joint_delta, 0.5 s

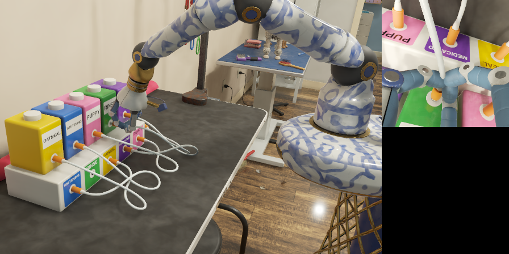R joints -16 60 -40 82 44 36 -89, 665 -123 115, 26 -18 -95, 60 80 2, 0, tips 0 -6 133, 8 1 131, -1 6 131. Torso joints 584. Base. Camera 529 910 582, -6 -91 -40, -100 4 7

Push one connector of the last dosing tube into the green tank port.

R520484536518503448426526t500522478i473488472m523481469 B500500500
